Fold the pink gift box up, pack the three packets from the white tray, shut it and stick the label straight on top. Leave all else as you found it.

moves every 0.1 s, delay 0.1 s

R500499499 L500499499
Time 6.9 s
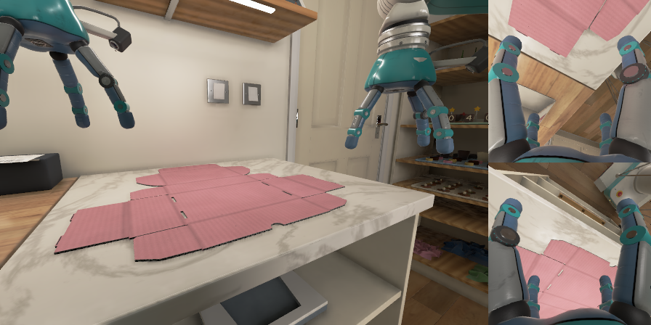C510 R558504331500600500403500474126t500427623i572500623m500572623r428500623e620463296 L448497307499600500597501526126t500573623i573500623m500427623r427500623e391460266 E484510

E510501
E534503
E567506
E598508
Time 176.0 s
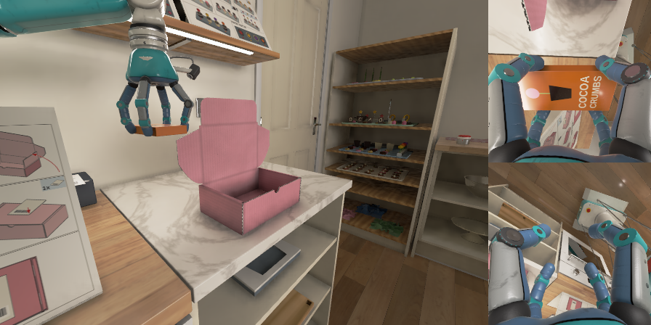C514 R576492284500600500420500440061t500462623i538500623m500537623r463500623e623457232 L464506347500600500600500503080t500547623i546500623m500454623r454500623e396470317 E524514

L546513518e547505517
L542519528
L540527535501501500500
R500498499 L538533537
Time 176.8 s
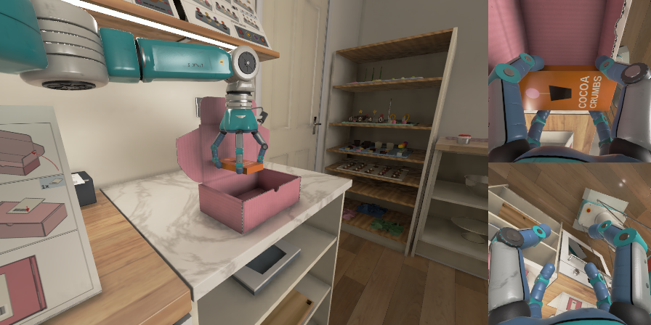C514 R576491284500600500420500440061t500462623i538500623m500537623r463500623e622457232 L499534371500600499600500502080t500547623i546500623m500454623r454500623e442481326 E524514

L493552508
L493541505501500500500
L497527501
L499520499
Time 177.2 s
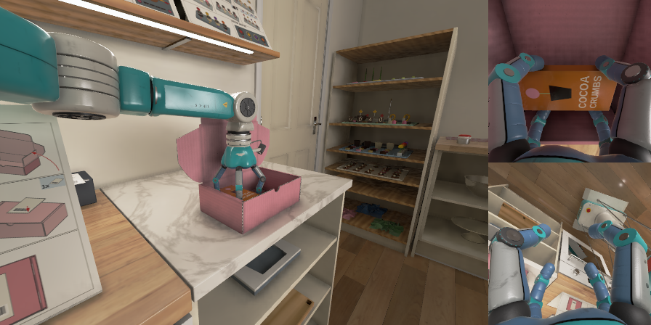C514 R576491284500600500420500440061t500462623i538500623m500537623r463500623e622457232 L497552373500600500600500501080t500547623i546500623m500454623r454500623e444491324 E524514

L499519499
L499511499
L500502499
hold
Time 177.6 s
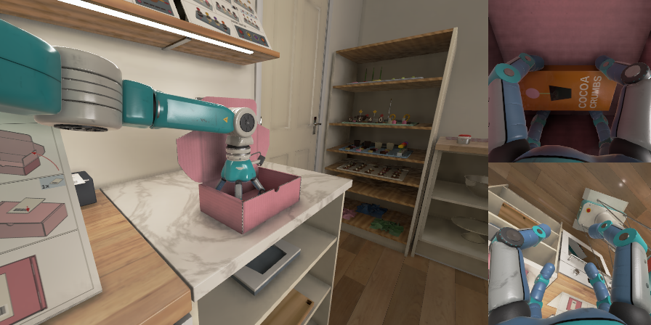C514 R576491284500600500420500440061t500462623i538500623m500537623r463500623e622457232 L497558373500600500600500501080t500547623i546500623m500454623r454500623e445493323 E524514

hold
L499499499
L499501499
L500502499
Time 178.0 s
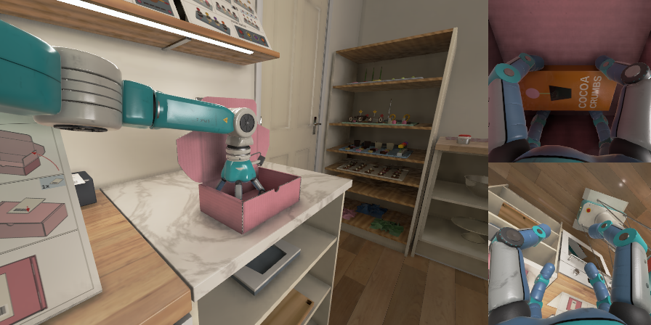C514 R576491284500600500420500440061t500462623i538500623m500537623r463500623e622457232 L497558373500600500600500501080t500547623i546500623m500454623r454500623e445493323 E524514

L500503499
L500498499
hold
hold
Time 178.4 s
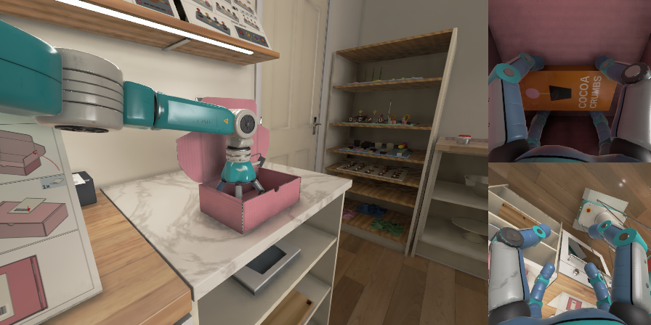C514 R576492284500600500420500440061t500462623i538500623m500537623r463500623e622457232 L497559373500600500600500501080t500547623i546500623m500454623r454500623e445494323 E524514

hold
hold
hold
Lt500491499i486501498m500514498r514501498
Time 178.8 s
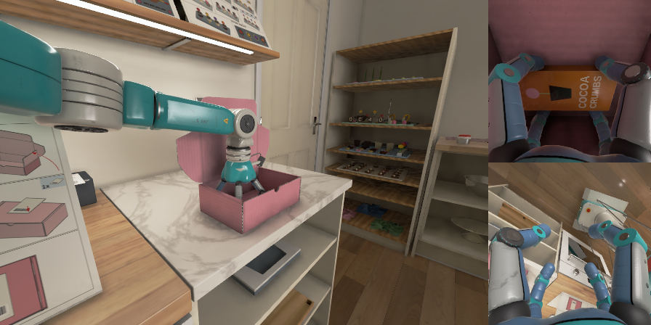C514 R576491284500600500420500440061t500462623i538500623m500537623r463500623e622457232 L497559373500600500600500501080t500547623i546500623m500454623r454500623e445494323 E524514

Lt500497500i496500500m500504500r504500500
Lt500501500i501500500m500499500r499500500
Lt500502500i502500500m500498500r498500500
Lt500503500i503500500m500497500r497500500
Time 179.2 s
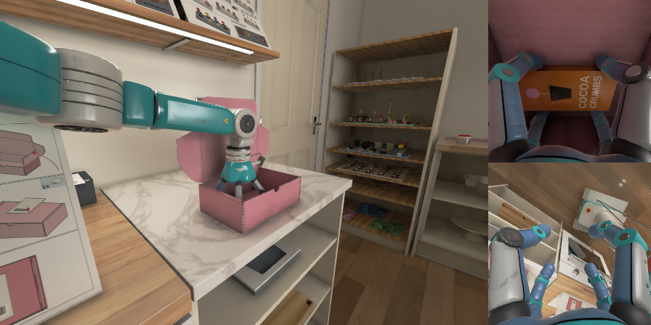C514 R576491284500600500420500440061t500462623i538500623m500537623r463500623e622457232 L497559373500600500600500501083t500549623i548500623m500452623r452500623e445494323 E524514

Lt500504500i504500500m500496500r495500500
Lt500505500i505500500m500495500r494500500
Lt500503500i503500500r496500500
Lt500501500m500498500r499500500
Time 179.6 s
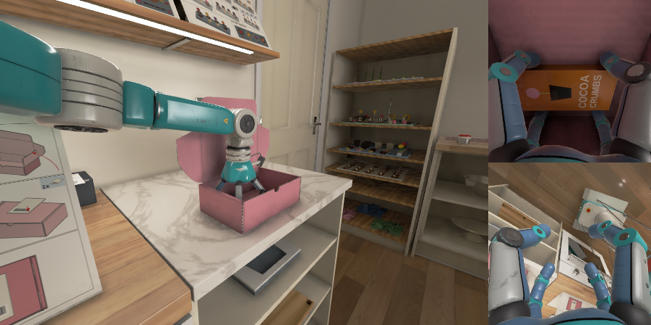C514 R576491284500600500420500440061t500462623i538500623m500537623r463500623e622457232 L497559373500600500600500501093t500554623i553500623m500448623r447500623e445494323 E524514

hold
hold
hold
L500494500
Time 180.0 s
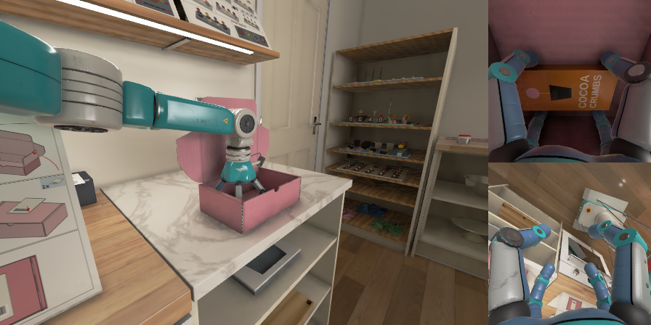C514 R576491284500600500420500440061t500462623i538500623m500537623r463500623e622457232 L497559373500600500600500501094t500554623i553500623m500447623r447500623e445494323 E524514

L500474500
L500458500
L500470500
L500490499
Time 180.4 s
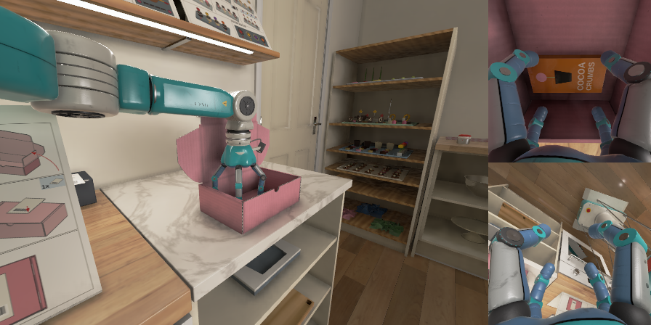C514 R576491284500600500420500440061t500462623i538500623m500537623r463500623e622457232 L498547374500600500600500501094t500554623i553500623m500447623r447500623e444489325 E524514

hold
hold
L504476495t500504500i505500500m500496500r496500500
L506453490
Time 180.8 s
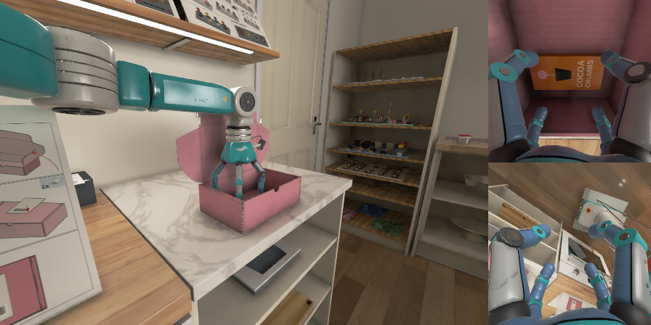C514 R576491284500600500420500440061t500462623i538500623m500537623r463500623e622457232 L498546373500600500600500501094t500554623i553500623m500446623r447500623e444488325 E524514

L499448487
L488453484i501500500r498500500
L476456477m500499500
L468458469
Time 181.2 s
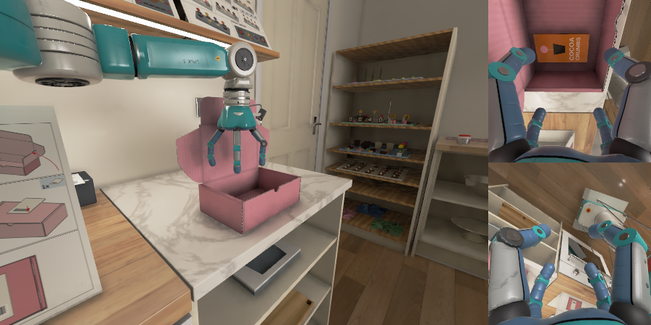C514 R576492284500600500420500440061t500462623i538500623m500537623r463500623e622457232 L494522365500600501600500501101t500557623i558500623m500443623r443500623e432476326 E524514

L463464464499500500500
L462469463
L461476468
L459482475499501500500
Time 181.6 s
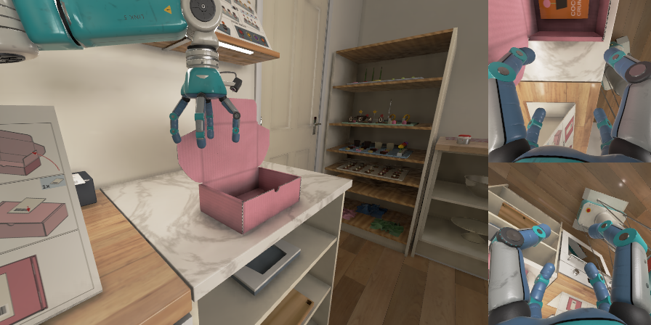C514 R576491284500600500420500440061t500462623i538500623m500537623r463500623e622457232 L477509351500600501600500501102t500557623i558500623m500443623r442500623e411469323 E524514

L451486485
L443488495499501500500
L442491504
L446495512
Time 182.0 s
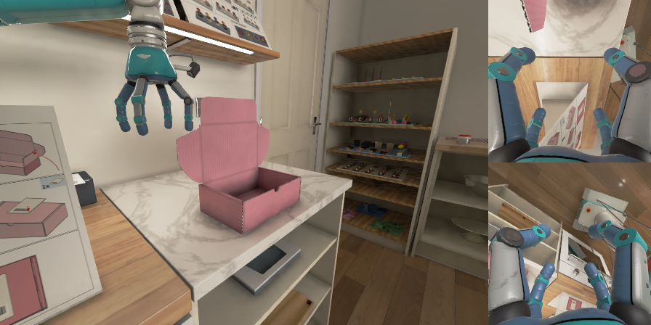C514 R576491284500600500420500440061t500462623i538500623m500537623r463500623e623457232 L454504348501600500600499500102t500557623i558500623m500443623r442500623e391466314 E524514

L451503521500501501500
L455512527
L457518528
L457522526500501500500
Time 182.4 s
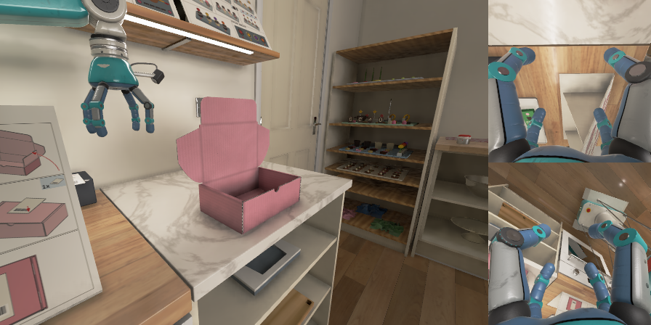C514 R576491284500600500420500440061t500462623i538500623m500537623r463500623e622457232 L436508358500600500600500499102t500557623i558500623m500443623r442500623e384466309 E524514

L456524519
L454524510
L452525502501501501500
L450525497
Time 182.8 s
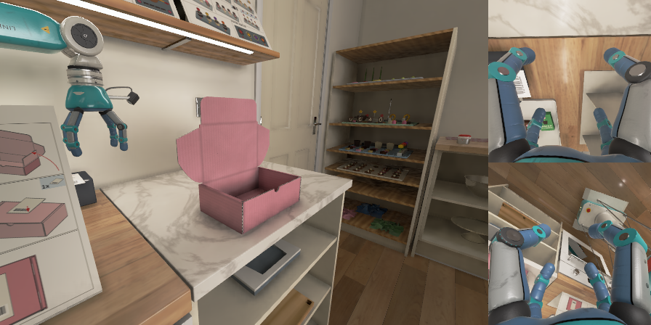C514 R576491284500600500420500440061t500462623i538500623m500537623r463500623e623457232 L416519365500600499600500498102t500557623i558500623m500443623r442500623e379468304 E524514

L449522493
L450518491
L451515489
L451513488500501500500
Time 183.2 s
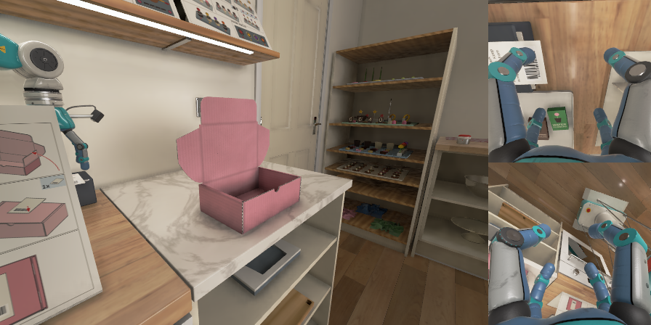C514 R576491284500600500420500440061t500462623i538500623m500537623r463500623e623457232 L391530362500600500600500497102t500557623i558500623m500443623r442500623e370466294 E524514

L452512487
L451511485
L450511483
L450510481
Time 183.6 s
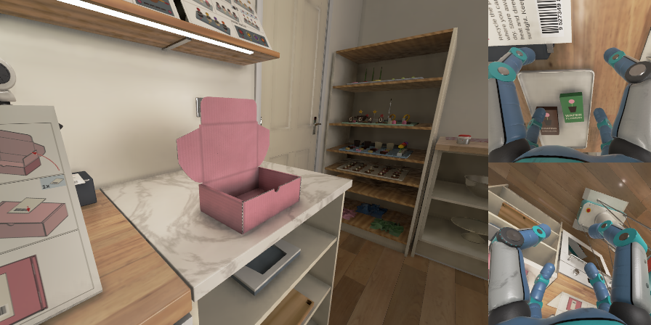C514 R576491284500600500420500440061t500462623i538500623m500537623r463500623e623457232 L370536356500600500600500496102t500557623i558500623m500443623r442500623e366462286 E524514

L450509479
L449507478500500501500
L449506475
L449505473
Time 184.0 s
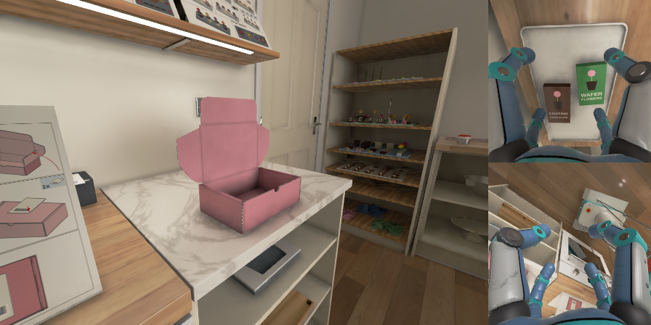C514 R576491284500600500420500440061t500462623i538500623m500537623r463500623e623457232 L347540347500600500600500496102t500557623i558500623m500443623r442500623e364459282 E524514

L449502470
L453501471500501500500
L471499481
L490499493
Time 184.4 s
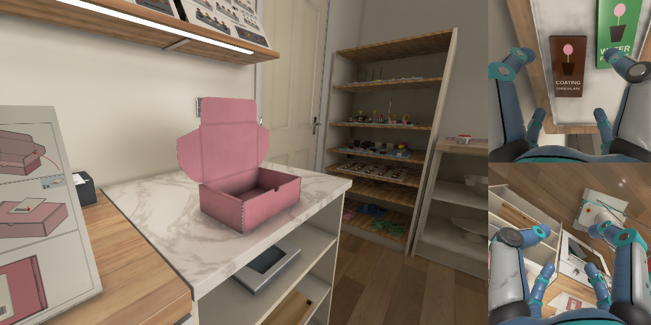C514 R576491284500600500420500440061t500462623i538500623m500537623r463500623e623457232 L329541336501600500600499495102t500557623i558500623m500443623r442500623e363458280 E524514

L499499499
hold
hold
hold
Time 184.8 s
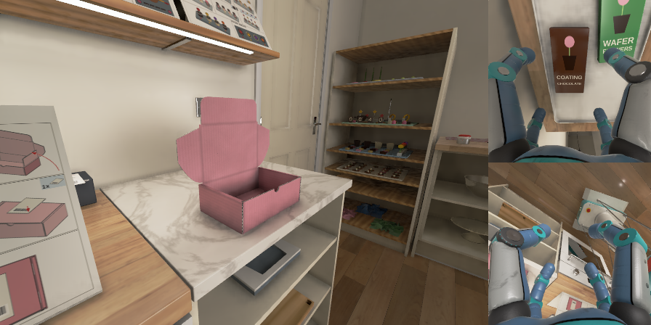C514 R576491284500600500420500440061t500462623i538500623m500537623r463500623e623457232 L328541336500600500600500495102t500557623i558500623m500443623r442500623e363458280 E524514

L500517498500498500500t500498500i498500500m500502500r502500500
L499534497500496500500t500494501i492500501m500509501r509500501
L499535498500497500500t500497500i497500500m500504500r503500500
L499525499t500497500i495500500m500505500r505500500
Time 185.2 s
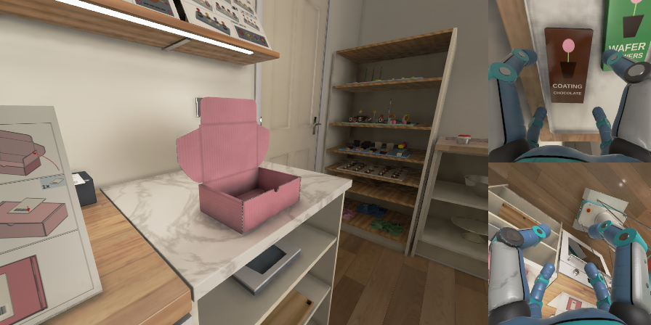C514 R576491284500600500420500440061t500462623i538500623m500537623r463500623e623457232 L328552335501600500600499499092t500553624i553500624m500448624r447500624e363464282 E524514

L500516499t500492500i487500500m500512500r512500500
L500511499t500501500i498500500m500501500r502500500
L500510499t500502500i504500500m500496500r496500500
L501511498m500493500
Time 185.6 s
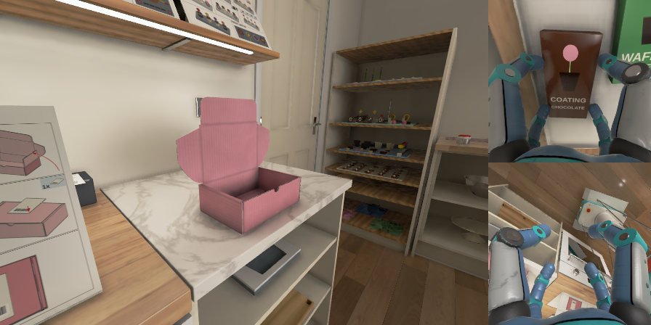C514 R576491284500600500420500440061t500462623i538500623m500537623r463500623e622457232 L328557336500600500600500499087t500551624i548500624m500451623r453500624e362467283 E524514

L500507499i505500500m500496500
L500502499i503500500m500498500
L500502499500500500500m500501500
Lr497500500
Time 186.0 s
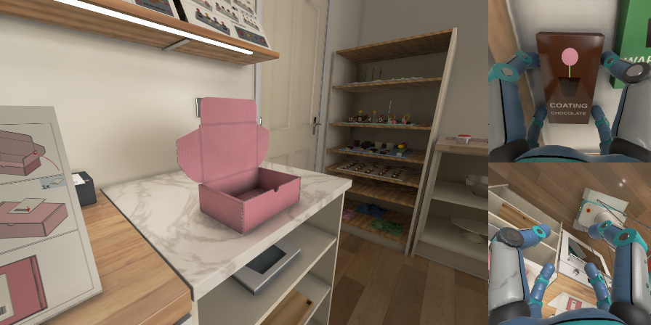C514 R576492284500600500420500440061t500462623i538500623m500537623r463500623e622457232 L328559335500600500600500499093t500553624i551500623m500446623r449500623e362469283 E524514

Lt500495500i497500500m500504500r503500500
L500500499t500488500i489500500m500512500r511500500
L500499499m500512500r512500500
L500498500t500503500i493500500m500499500r512500500
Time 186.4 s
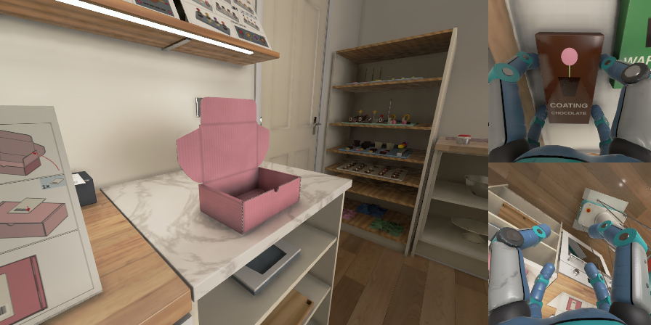C514 R576491284500600500420500440061t500462623i538500623m500537623r463500623e623457232 L328559335500600500600500499083t500548624i548500624m500451623r452500623e362469283 E524514

Lt500498499i494500499m500506499r506500499
Lt500492498i485500498m500516498r513500498
Lt500485498i479500497m500523497r520500497
L500495500r521500497
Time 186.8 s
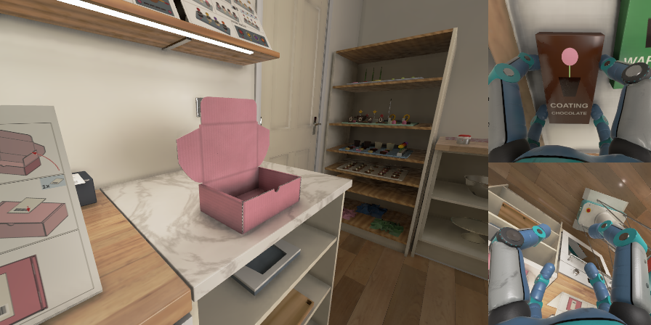C514 R576491284500600500420500440061t500462623i538500623m500537623r463500623e623457232 L328559335500600500600500499081t500547623i547500623m500453623r453500623e362469283 E524514

L503480501500501500500t500487499
L509465503500502500500
L528468511500504500500
L548480520500506500500
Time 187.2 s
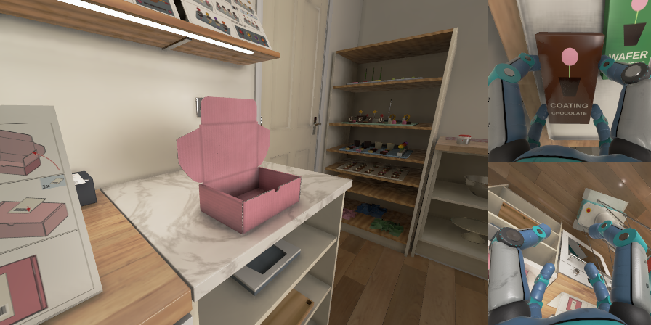C514 R576491284500600500420500440061t500462623i538500623m500537623r463500623e623457232 L334549338500600500600500496081t500547623i547500623m500453623r454500623e363461281 E524514

L554485523500506500500
L552484523500506499500
L550484522500506499500
L550484522500506499500
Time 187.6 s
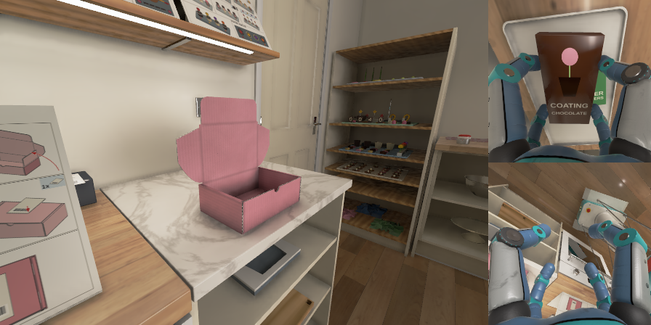C514 R576491284500600500420500440061t500462623i538500623m500537623r463500623e622457232 L355543346500600500599500487081t500547623i547500623m500453623r454500623e364458281 E524514

L549483523500506499500
L549483523500506500500
L549482522500506500500e508511518
L548481520500507499500e510509519
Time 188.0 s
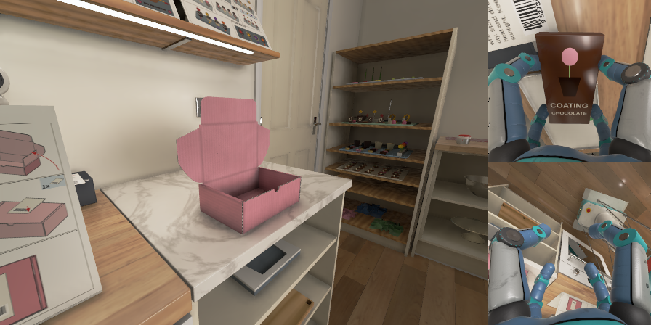C514 R576491284500600500420500440061t500462623i538500623m500537623r463500623e623457232 L379535358500600499597500477081t500547623i547500623m500453623r454500623e367463288 E524514

L547480517500507499500e511507518
L548479513500507500500e512509519
L549477511500511500500i480501497r520501497e514508520
L549475509500515500500i480501497r520501497
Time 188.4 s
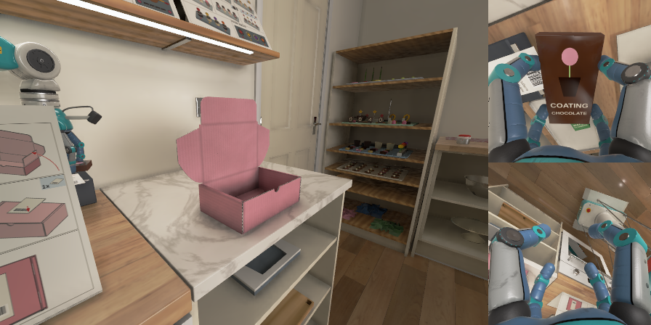C514 R576491284500600500420500440061t500462623i538500623m500537623r463500623e623457232 L401526364500600499593500464081t500547623i547500623m500453623r454500623e372467297 E524514

L550473506501517500500i480501497r520501497
L551472502500517499500i480501497r520501497
L548471495500517499500i480502497r520501497
L544472488500518500500i480502497r520502497
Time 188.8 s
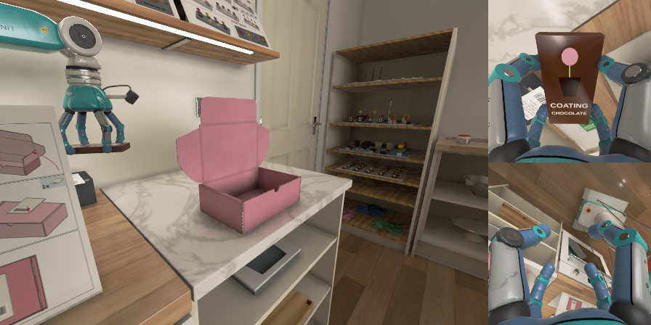C514 R576491284500600500420500440061t500462623i538500623m500537623r463500623e622457232 L423514365500600500581500442081t500547623i547500623m500453623r454500623e380468306 E524514

L542473478500518500500i480502497r520502497
L541473471500518499500i480502497r520502497
L541476467500518499500i480502497r520502497
L542482468500518500500i480502497r520502497
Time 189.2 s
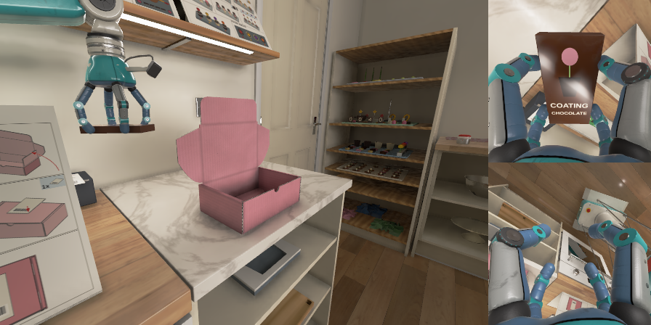C514 R576491284500600500420500440061t500462623i538500623m500537623r463500623e622457232 L439505355500600500564500423081t500547623i547500623m500453623r454500623e384466308 E524514

L545490474499518500500i480502497r520502497
L550498481499519500500i480502497r520502497
L556505491500519500500i480502497r520502497e540507524
L559508500500519499500i480502497r520502497e547501523
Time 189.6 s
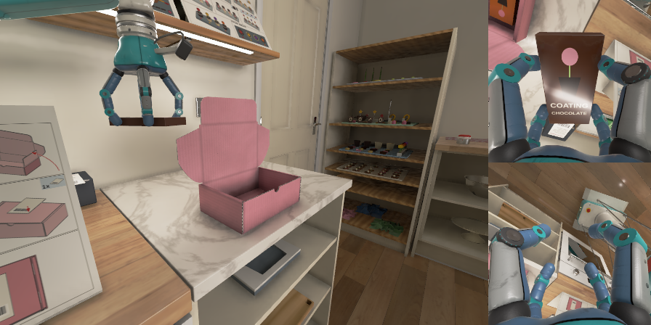C514 R576491284500600500420500440061t500462623i538500623m500537623r463500623e623457232 L463503345500600500537500407081t500547623i547500623m500453623r454500623e398468318 E524514

L552510511500518499500i480502497r520502497e547499519
L542513520500516500500i480502497r520502497e544503515
L537519529500511500500i480502497r520502497
L534526535501507499500i480502497r520502497
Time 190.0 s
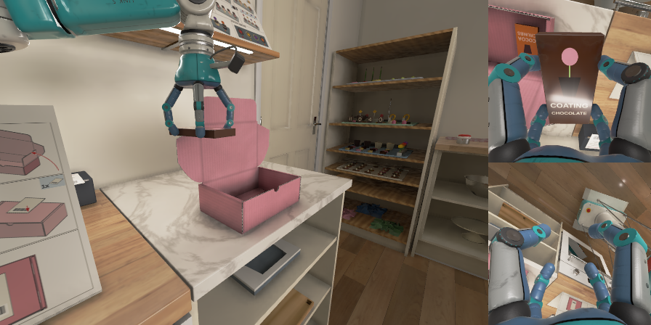C514 R576491284500600500420500440061t500462623i538500623m500537623r463500623e622457232 L482508351499600499515499401081t500547623i547500623m500453623r454500623e413468324 E524514

L533533537501506499500i480502497r520502497
L530538536501506500500i480503497r520503497
L523542530501506500500i480503497r520503497
L514544523501505500500i480503497r520503497
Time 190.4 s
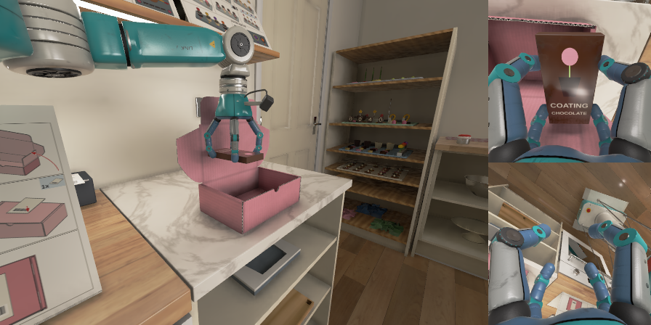C514 R576491284500600500420500440061t500462623i538500623m500537623r463500623e622457232 L497526368500600499504499400081t500547623i547500623m500453623r454500623e438477326 E524514

L502547517501503500500i480503497r520503497
L493547511i480503497r520503497
L492535506501500499500i480503497r520503497
L496522501i480503497r520503497
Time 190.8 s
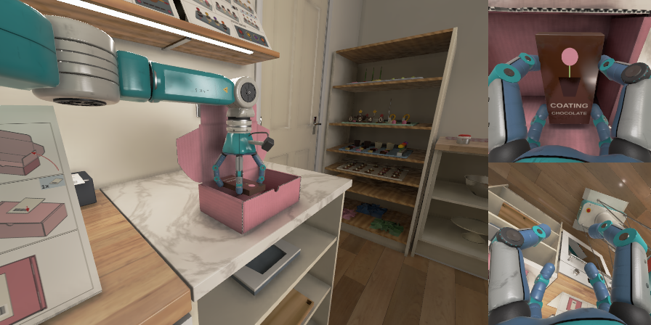C514 R576491284500600500420500440061t500462623i538500623m500537623r463500623e622457232 L497544374499600499502499400081t500547623i546500623m500453623r454500623e444485325 E524514

L499515499i480503497r520503497
L500514499i480503497r520503497
L499514499i480503497r520503497
L499513499i480503497r520503497
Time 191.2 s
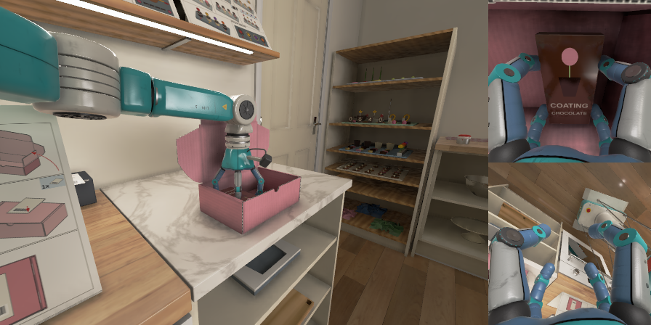C514 R576491284500600500420500440061t500462623i538500623m500537623r463500623e622457232 L497552374500600499502499400081t500547623i547500623m500453623r454500623e444489324 E524514

L499507499i480503497r520503497
Li480503497r520503497
Li480503497r520503497
Li480504497r520503497
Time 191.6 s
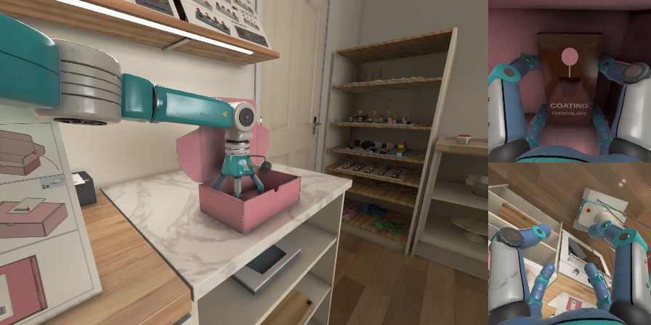C514 R576491284500600500420500440061t500462623i538500623m500537623r463500623e622457232 L497555374500600500502500400081t500547623i547500623m500453623r454500623e445491324 E524514

Lt500491499i485503498m500515498r516503498
Lt500497500i495501500m500505500r505501500
Lt500501500i501500500m500499500r499500500
Lt500502500i502500500m500498500r498500500
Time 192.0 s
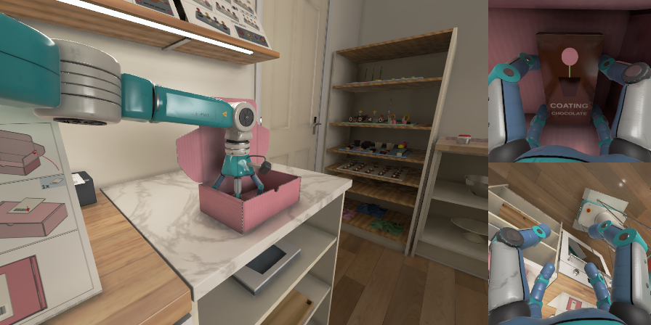C514 R576491284500600500420500440061t500462623i538500623m500537623r463500623e622457232 L497555374500600500502500400082t500548623i547500623m500452623r453500623e445491324 E524514

Lt500503500i503500500m500497500r497500500
Lt500504500i504500500m500496500r496500500
L500498499t500505500i505500500m500495500r494500500
Lt500503500r496500500
